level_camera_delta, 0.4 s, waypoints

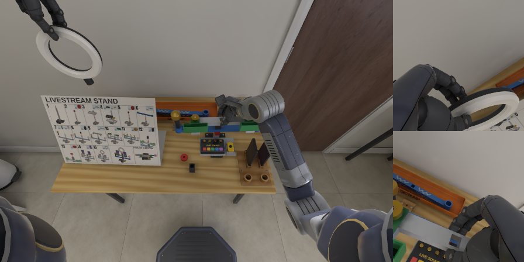R 97 518 412, -29 96 0, 0 0 100, 20, tips 15 25 124, 25 60 125, 7 61 125, -10 43 56, -22 42 51. L -362 226 470, 0 100 0, 1 0 -100, 16, tips 16 -30 125, 25 -61 126, 6 -61 125, -10 -43 56, -22 -42 51. Base. Head 0 55. Camera 804, 0 82 57, 100 0 0

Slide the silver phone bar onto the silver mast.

R506468572499502501485t505531489i497486495m498486493r501499501l500500500 L500500500500501500486t505470488i496518493m499510496r500501500l501501501 B500500500
